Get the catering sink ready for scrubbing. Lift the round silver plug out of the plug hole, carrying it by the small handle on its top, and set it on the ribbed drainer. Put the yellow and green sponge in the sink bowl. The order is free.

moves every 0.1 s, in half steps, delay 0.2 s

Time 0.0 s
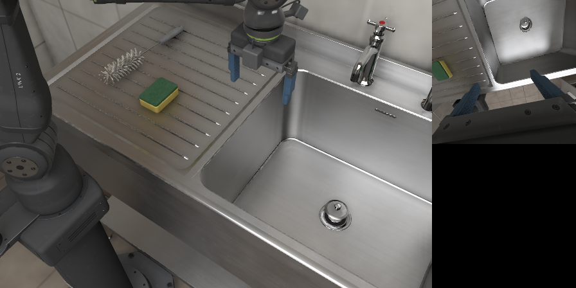C550 R517650407500600500581500442110

hold
R491504508
R479510518500500500496
R461518532
R443528545500500500493
R433534555
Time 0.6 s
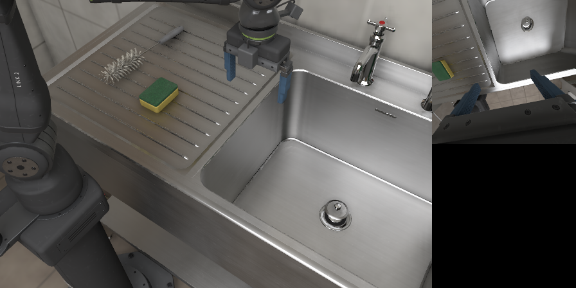C550 R512652411500600500581500442110

R428538562500500500497
R426536563
R424536563502500500497
R426536561
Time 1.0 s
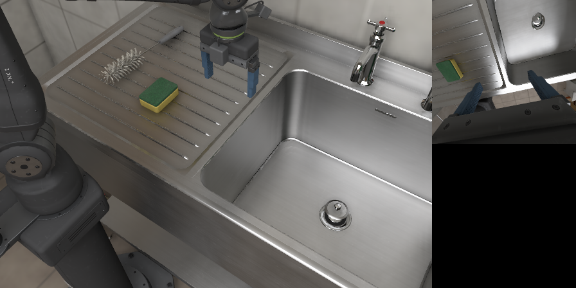C550 R497659424500600499581499442100

R426536563500500502500
R425538565
R424540563
R424538561
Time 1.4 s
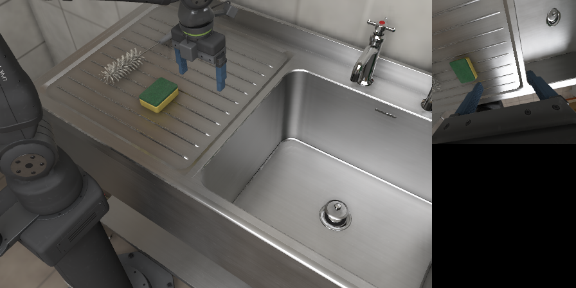C550 R482667437500600499581499442097

R424542563502500500497
R430546560
R431550558
R440552550
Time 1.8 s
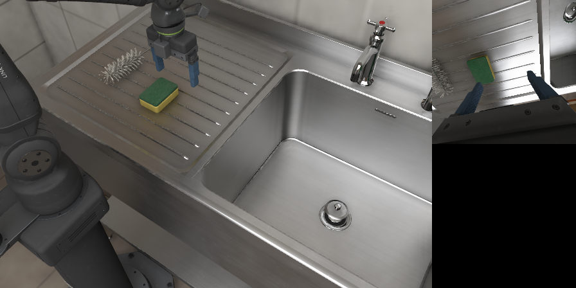C550 R466676450501600500581499442097

R455552541
R471548528
R484538513
R493526505
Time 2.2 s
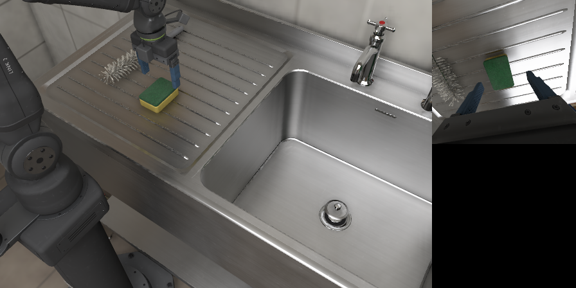C550 R456687459501600500581499442094

R498514502
hold
hold
R500502500
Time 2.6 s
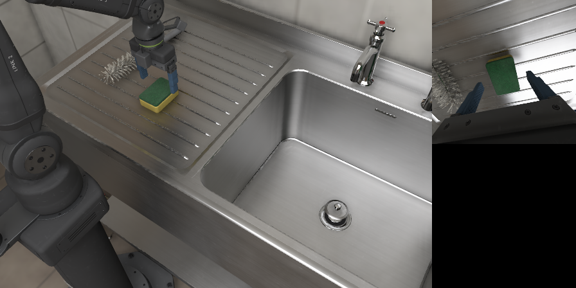C550 R455691459500600500581500442094

R500514498
R497528496500500502493
R495538495
R495542497500500500488
R497534496
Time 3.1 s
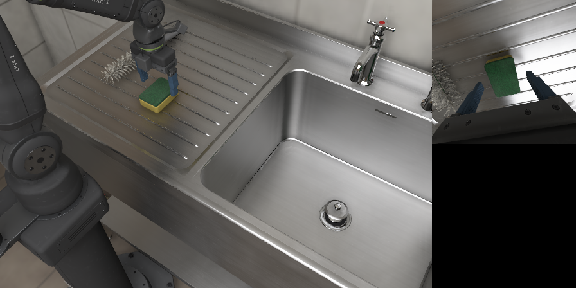C550 R455695459500600500581501442094

R498524498
R500512498
R500504500
hold
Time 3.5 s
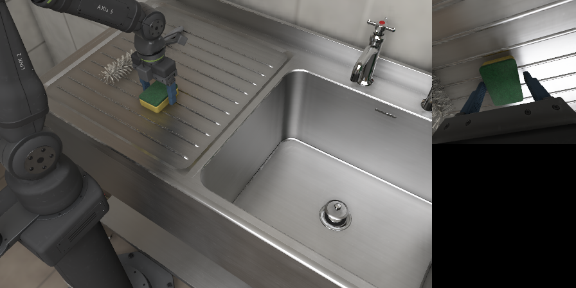C550 R454701458500600500581500442082

R500500500500500500471
R500500500
hold
hold
hold
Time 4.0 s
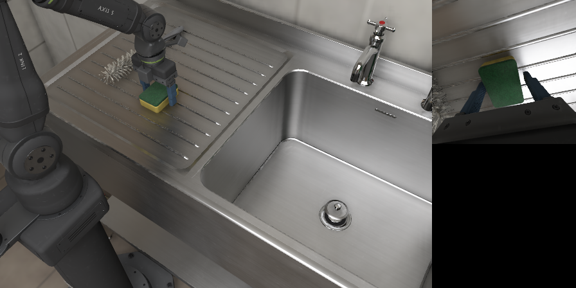C550 R454702458500600500581500442076

hold
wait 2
R502480500
R507460497
R529446482
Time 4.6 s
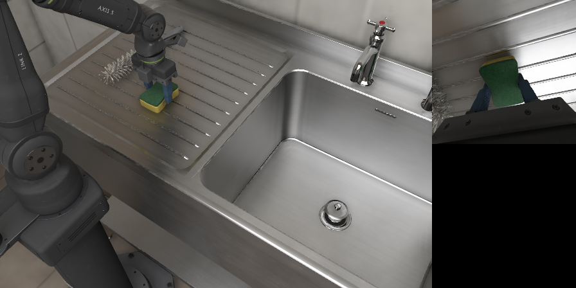C550 R454701458500600500581500442054

R555448467
R577462453
R588480447
R595494442
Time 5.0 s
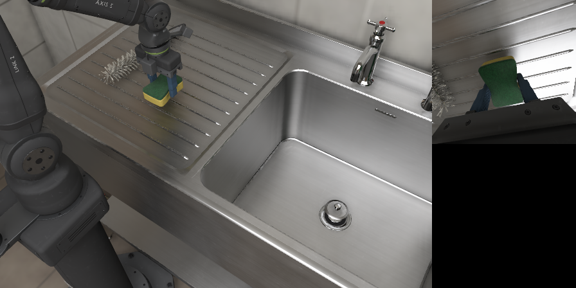C550 R462690453500600501581501442054

R597498441
R597502441
R595502442
R595502444
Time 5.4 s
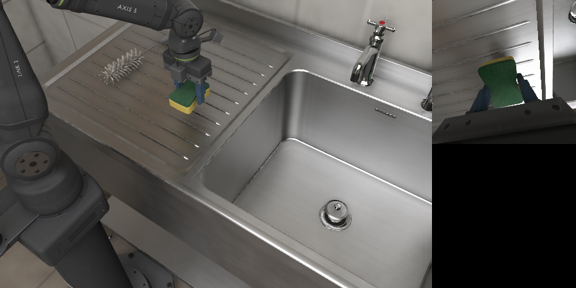C550 R482689441499600501581501442054

R597502441
R597502441
R597502441
R593506444
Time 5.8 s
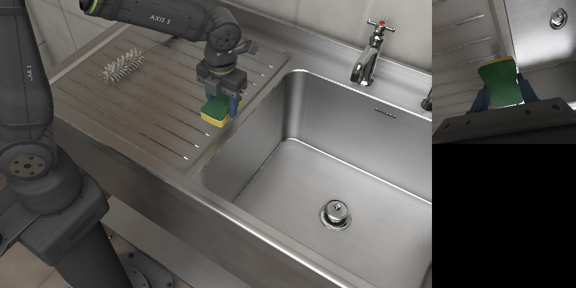C550 R502689429499600501581501442054

R595514444
R588532447
R583548452
R572568458
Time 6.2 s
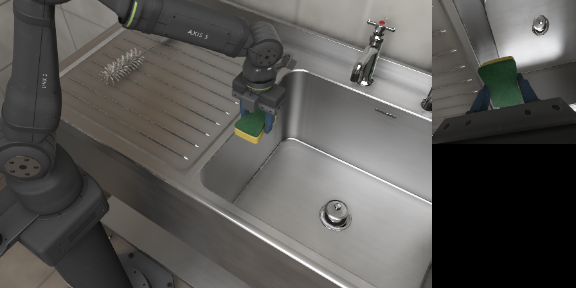C550 R522691417499600501581501442054

R558582465
R545596471
R533604480
R520610488
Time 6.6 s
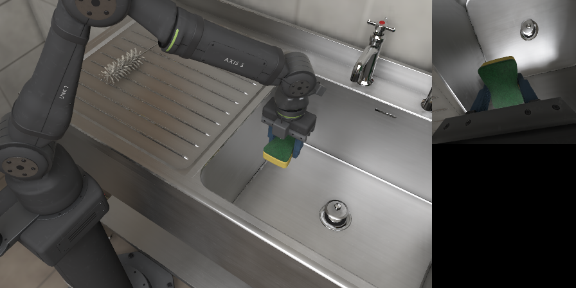C550 R536706408499600500581501442054

R513612493
R506608499
R502612500
R500612500
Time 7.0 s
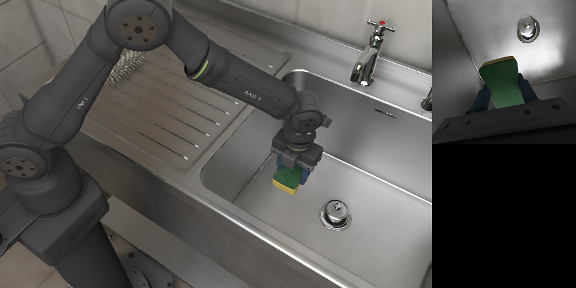C550 R540729405499600500581501442054

R500612500
R498606500
R498596500
R500578500
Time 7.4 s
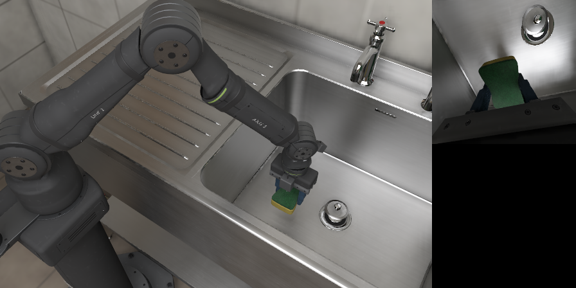C550 R540753405499600500581501442054

R500564500
R500544500
R500528500
R500512500
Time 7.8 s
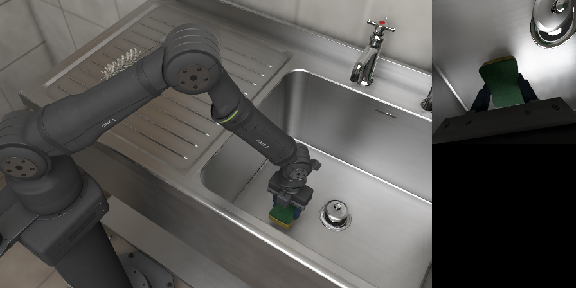C550 R540768405499600500581501442054

R500504500
hold
hold
R500500500500500500526
hold
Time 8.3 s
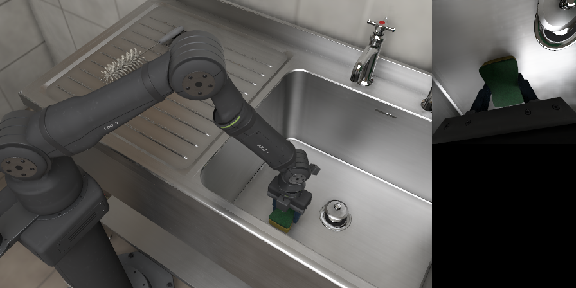C550 R540771405500600500581500442054

hold
hold
hold
hold
R500498500
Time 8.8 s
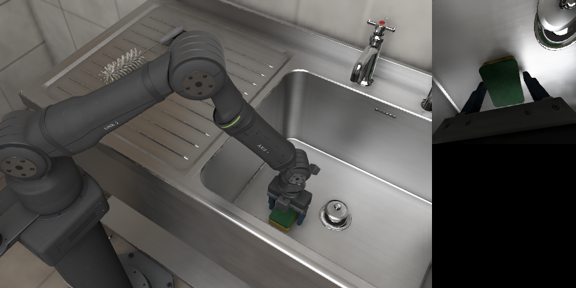C550 R540771405500600500581500442080

R500482500
R502460502
R521442502
R543436504500500500493
R575454508
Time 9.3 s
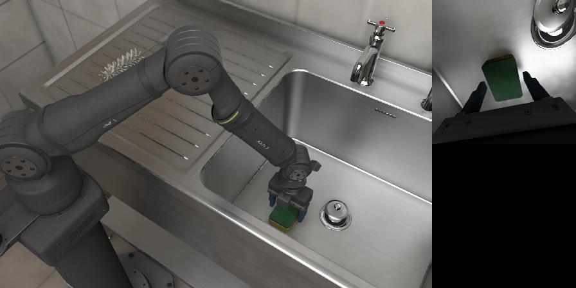C550 R541764405500600500581500442080

R596480511500500500484
R606498513
R604500511500500500480
R594506511
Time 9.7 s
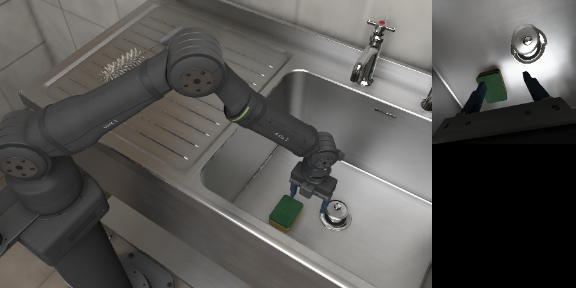C550 R560757407500600500581500442064

R577510508
R552518507
R531520502
R514516501
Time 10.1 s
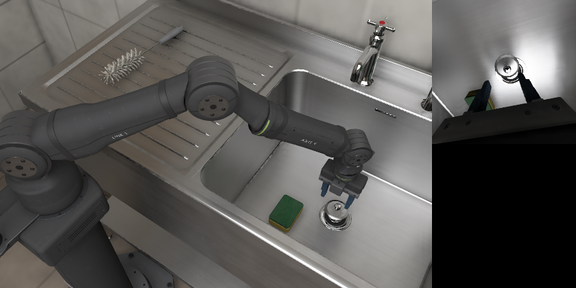C550 R576759409499600500581501442060

R504508499
R500504500
hold
hold
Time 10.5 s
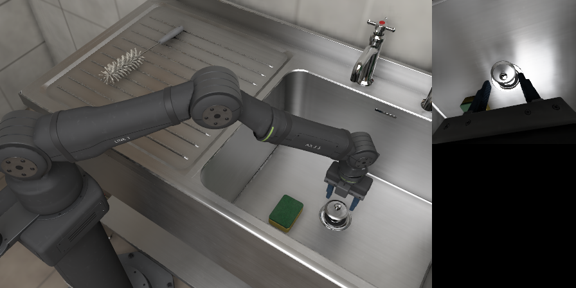C550 R578762409500600500581500442060

R498516500500500500491
R496532499500500498480
R496538499
R496528499
R498516498
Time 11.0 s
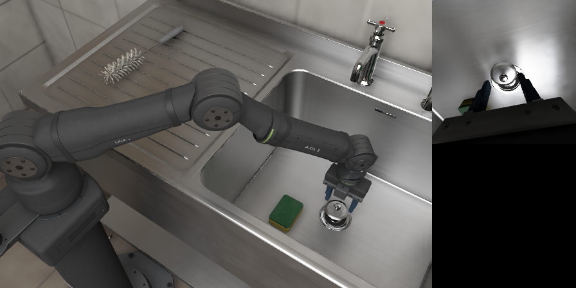C550 R577766409500600500581500442060

hold
hold
R500500500500500500472
hold
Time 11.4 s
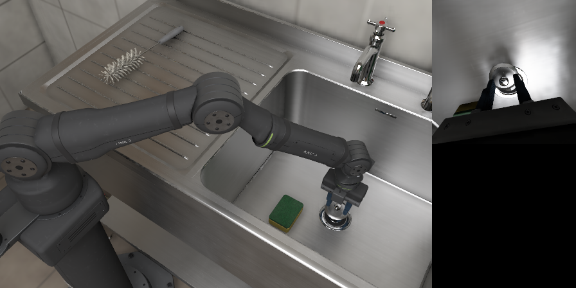C550 R577769409501600500581500442040

hold
hold
R500500500500500500492
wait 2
R500482500
R498458502
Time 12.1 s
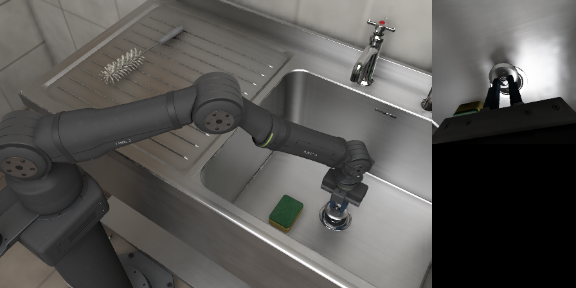C550 R577769409501600500581500442019

R493428505
R483412509
R472400515
R463402519
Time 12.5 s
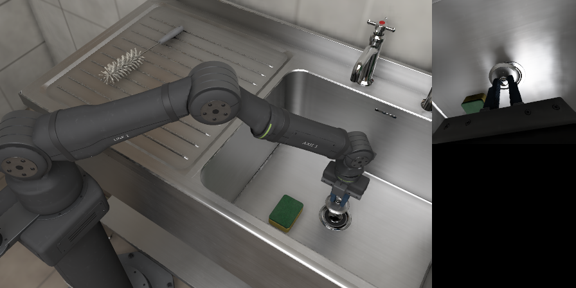C550 R575756410501600500581499442019

R457400522
R455400523
R456400525
R455402523
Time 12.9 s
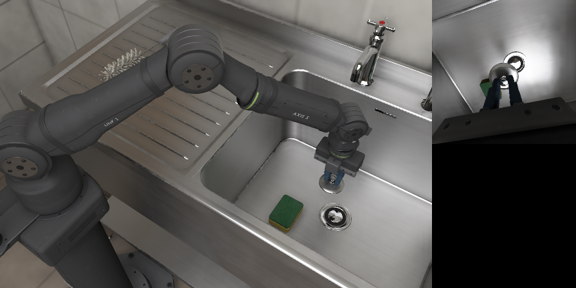C550 R567735414501600500581499442019

R455402523
R456400525
R454402525
R450406526
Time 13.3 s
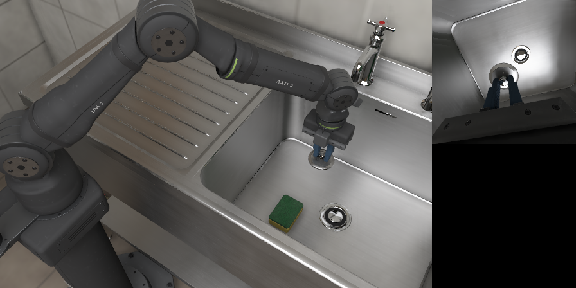C550 R558714419501600500581499442019

R445412531
R438422536
R427432542498500502500
R419444548
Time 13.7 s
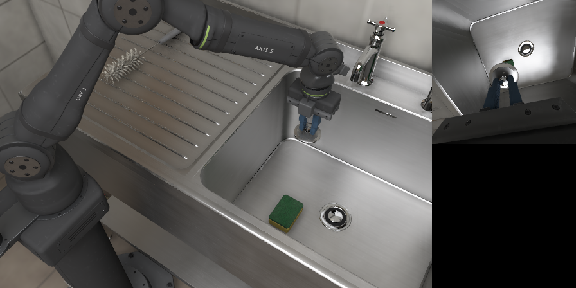C550 R546696426501600500581499442019

R415462548500500502500
R410476551
R408490554
R407498556
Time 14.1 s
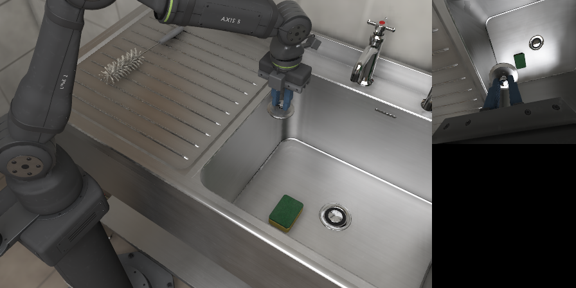C550 R528687436500600500581499442019

R405500556
R407502556
R405502556
R408504554
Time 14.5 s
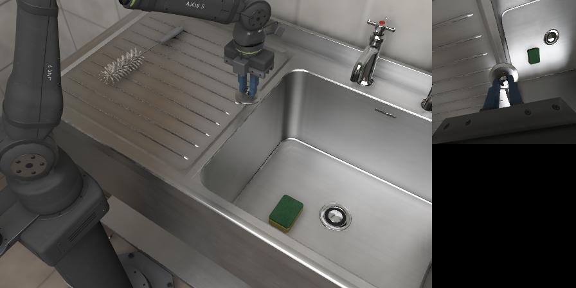C550 R508687448500600499581499442019

R410512553
R419522548
R442538535
R467548520
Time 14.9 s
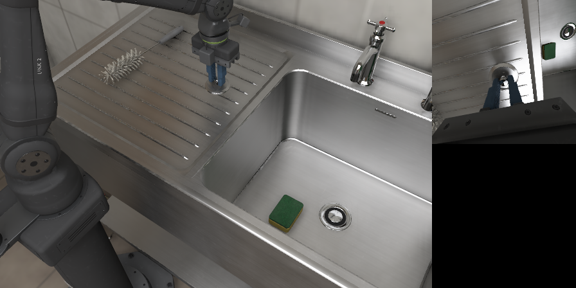C550 R489689460500600499581499442019

R485546509
R494534503
R500520500
R500512500
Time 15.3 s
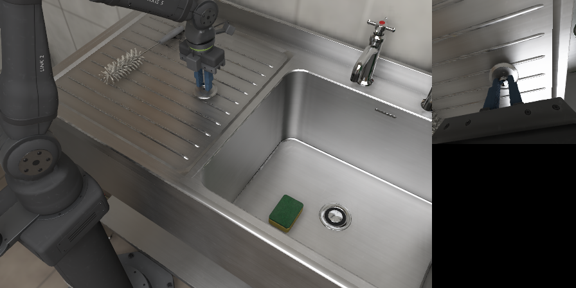C550 R485698462500600500581500442019

hold
hold
R500502500500500500517
hold
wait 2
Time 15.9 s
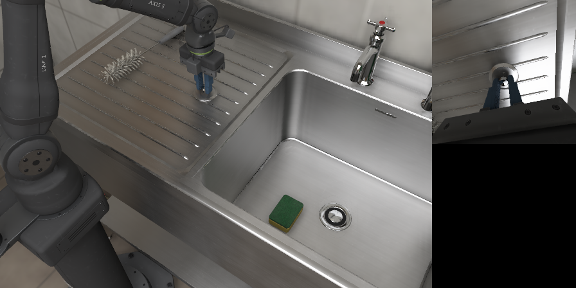C550 R485700462500600500581500442019

R502500500
hold
R500490500
R500476500
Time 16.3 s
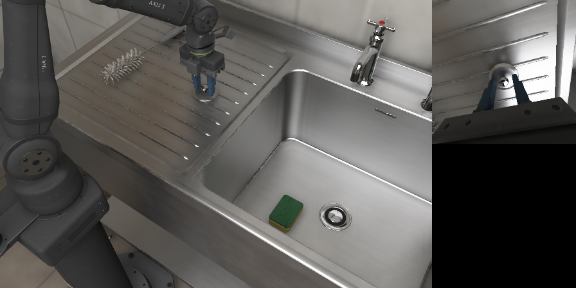C550 R485700462500600500581500442036

R500454500500500500507
R500432500
R500418500500500500521
R500414500
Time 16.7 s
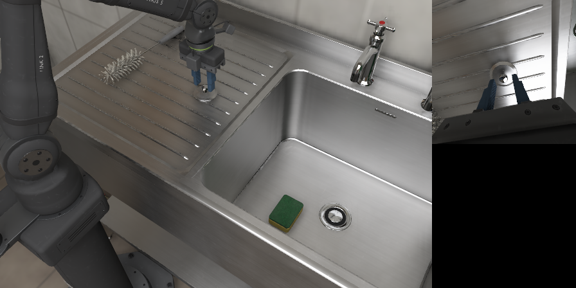C550 R485693462500600500581500442038

R500416500500500502509
R500426500
R500442500500500500504
R500460500
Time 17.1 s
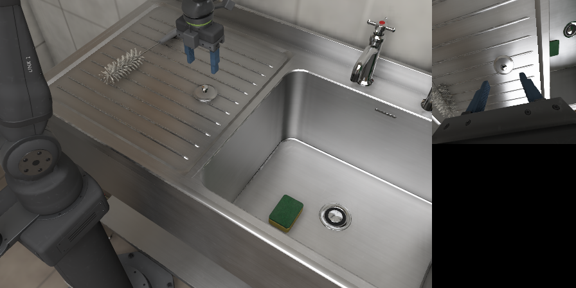C550 R485675462500600500581500442066

R500476500
R500490500
hold
hold
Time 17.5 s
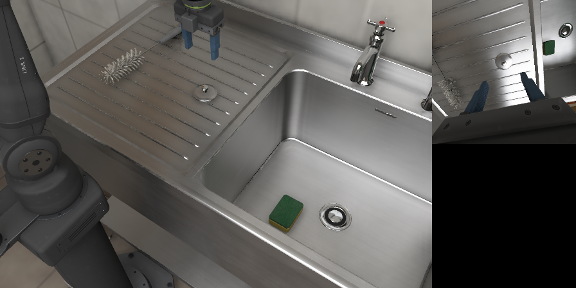C550 R485667462500600500581500442070

hold
hold
hold
hold
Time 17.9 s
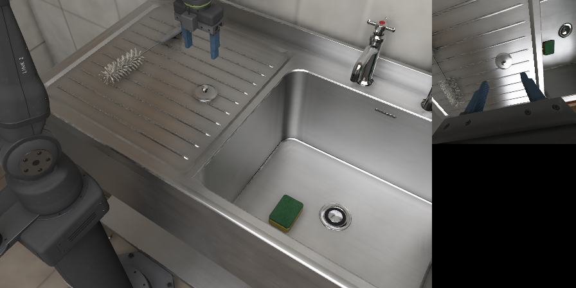C550 R485667462500600500581500442070

hold
hold
hold
hold
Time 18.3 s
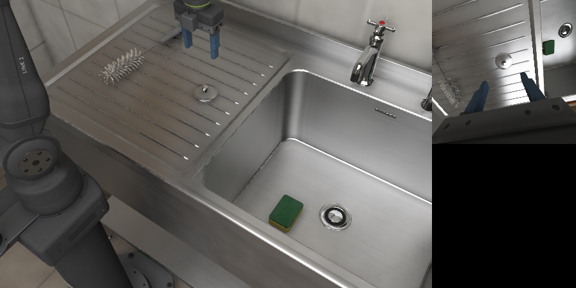C550 R485667462500600500581500442070

done
